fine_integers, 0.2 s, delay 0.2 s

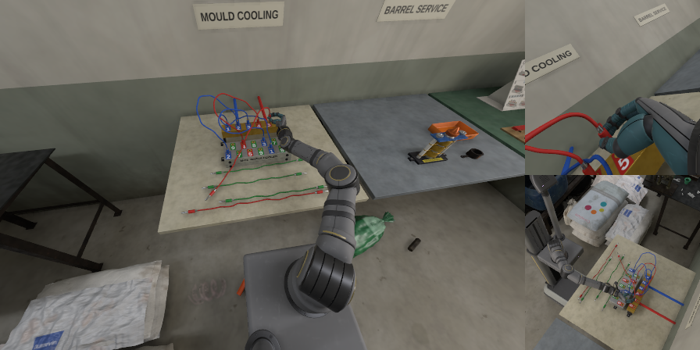R 783 -12 165, 76 65 -8, 65 -75 8, 8, tips 12 26 104, 19 47 104, 8 47 104. Base. Head -9 52. Camera 13 146 675, 62 -9 -78, -15 -99 0
78295,-1208,16533,-18926,-7847,-17933,795,1178,2628,10410,1930,4687,10450,814,4680,10421,0,0,0,-1489,8991

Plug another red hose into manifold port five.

80440,-972,16323,-19267,-7169,-17077,0,1694,4945,9497,1767,3772,10092,462,3509,9745,9,-4,-2,-1493,8988
